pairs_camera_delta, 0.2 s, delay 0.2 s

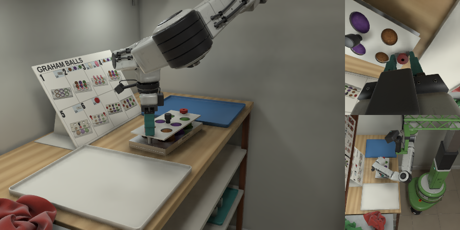R -73 44 1037, 1 94 33, 12 33 -94, 38. Base. Camera 448, -1 -95 -32

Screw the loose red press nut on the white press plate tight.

position x=+1 y=+0 z=+0 rotation rx=-0.7 ry=-52.8 rz=-18.2 | base forward=+0 left=+0 turn_left=+0.0
